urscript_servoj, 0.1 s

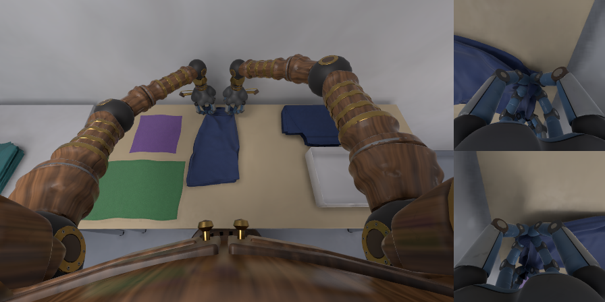R joints 13 78 -117 56 98 -59 -95, 805 -61 868, -1 6 -100, -74 67 4, 9, tips 0 -13 173, 8 -1 171, -1 15 174, -13 1 174. L joints 20 62 -85 58 66 -77 -92, 809 90 872, 1 -6 -100, 67 74 -4, 10, tips 0 14 173, 11 0 172, -2 -16 174, -13 1 172. Torso joints 480. Base. Camera 104 -2 1705, 46 -2 -89, -3 -100 0
servoj([0.2284, 1.3663, -2.0335, 0.9778, 1.7037, -1.0370, -1.6572]) # right
rq_move(243) # right
set_thumb([0.000, -0.013, 0.173]) # right
set_index([0.008, -0.001, 0.171]) # right
set_middle([-0.001, 0.015, 0.174]) # right
set_ring([-0.013, 0.001, 0.174]) # right
servoj([0.3456, 1.0841, -1.4843, 1.0206, 1.1480, -1.3427, -1.6115]) # left
rq_move(242) # left
set_thumb([0.000, 0.014, 0.173]) # left
set_index([0.011, 0.000, 0.172]) # left
set_middle([-0.002, -0.016, 0.174]) # left
set_ring([-0.013, 0.001, 0.172]) # left
set_torso([0.480])
set_base([0.000, 0.000, 0.0000])

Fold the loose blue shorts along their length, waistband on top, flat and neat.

servoj([0.2492, 1.4069, -2.0545, 1.0340, 1.7249, -1.0389, -1.6349]) # right
rq_move(255) # right
set_thumb([0.000, 0.004, 0.161]) # right
set_index([-0.014, 0.000, 0.154]) # right
set_middle([0.000, -0.016, 0.152]) # right
set_ring([0.017, 0.000, 0.152]) # right
servoj([0.3727, 1.0958, -1.4832, 1.0749, 1.1484, -1.3795, -1.5898]) # left
rq_move(255) # left
set_thumb([0.000, -0.003, 0.162]) # left
set_index([-0.014, 0.000, 0.153]) # left
set_middle([0.000, 0.014, 0.153]) # left
set_ring([0.013, 0.000, 0.153]) # left
set_base([0.000, 0.000, 0.0001])
